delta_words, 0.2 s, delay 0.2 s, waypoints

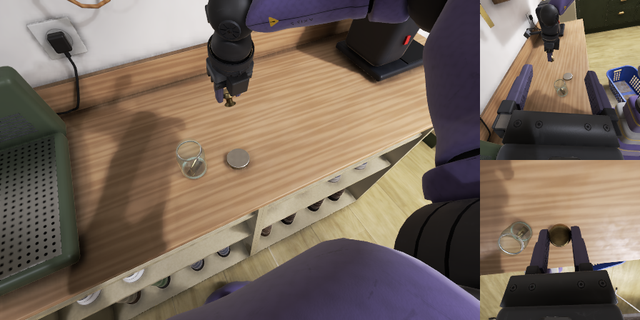R -23 312 359, -8 96 28, 90 -5 44, 27. L -252 126 113, 84 7 53, 48 34 -81, 68. Camera 460, 0 84 54, 100 0 0

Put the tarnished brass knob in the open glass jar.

R left 62 up 1 near 63 tipnear 7 ccw 11 tipright 3 close 27 L left 1 near 1 tipaway 0
